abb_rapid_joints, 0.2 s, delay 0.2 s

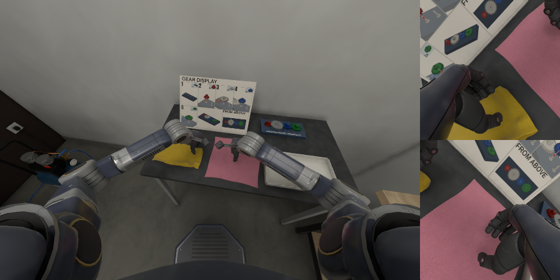R joints 47 48 -92 105 23 -81 57, 465 -118 74, -11 2 -99, 99 -3 -11, 36, tips 15 21 124, 21 72 125, 4 72 125, -12 73 122, -28 75 109. L joints 36 55 -87 92 39 -68 36, 505 70 74, -12 3 -99, -92 36 12, 36, tips 15 -21 125, 21 -73 125, 4 -72 125, -13 -73 122, -28 -75 109. Torso joints 635. Base. Head 0 53. Camera 109 0 668, 60 0 -80, 0 -100 0
T_ROB_R: MoveAbsJ [46.7,47.7,-91.6,104.8,23.3,-81.2,57.4], vmax, fine, tool0;
T_ROB_R: g_MoveTo 35.8;
T_ROB_R: Set_thumb [14.6,21.4,124.0];
T_ROB_R: Set_index [20.6,72.4,125.1];
T_ROB_R: Set_middle [3.7,72.0,125.3];
T_ROB_R: Set_ring [-12.5,72.7,121.5];
T_ROB_R: Set_little [-27.7,75.1,108.8];
T_ROB_L: MoveAbsJ [36.2,54.9,-87.0,92.5,38.8,-68.2,35.7], vmax, fine, tool0;
T_ROB_L: g_MoveTo 36.2;
T_ROB_L: Set_thumb [14.9,-21.2,124.7];
T_ROB_L: Set_index [20.8,-72.5,125.1];
T_ROB_L: Set_middle [3.6,-72.3,125.0];
T_ROB_L: Set_ring [-12.8,-73.1,121.5];
T_ROB_L: Set_little [-27.9,-74.7,109.1];
Set_torso [635.2];
Set_base [0.0,0.0,0.0];
Set_head [0.1,52.6];

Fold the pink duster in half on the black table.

T_ROB_R: MoveAbsJ [63.9,49.8,-95.9,105.2,26.9,-71.7,47.3], vmax, fine, tool0;
T_ROB_R: g_MoveTo 35.5;
T_ROB_R: Set_thumb [14.6,21.5,124.0];
T_ROB_R: Set_index [21.3,72.1,125.7];
T_ROB_R: Set_middle [3.7,72.1,125.3];
T_ROB_R: Set_ring [-12.4,72.6,121.8];
T_ROB_R: Set_little [-27.7,75.2,108.8];
T_ROB_L: MoveAbsJ [18.8,55.7,-83.3,83.0,33.9,-66.1,43.6], vmax, fine, tool0;
T_ROB_L: g_MoveTo 35.7;
T_ROB_L: Set_thumb [14.9,-21.3,124.7];
T_ROB_L: Set_index [20.8,-72.6,125.1];
T_ROB_L: Set_middle [3.6,-72.0,125.1];
T_ROB_L: Set_ring [-12.6,-72.8,121.3];
T_ROB_L: Set_little [-27.8,-74.9,109.1];
Set_base [0.1,-0.3,0.0];
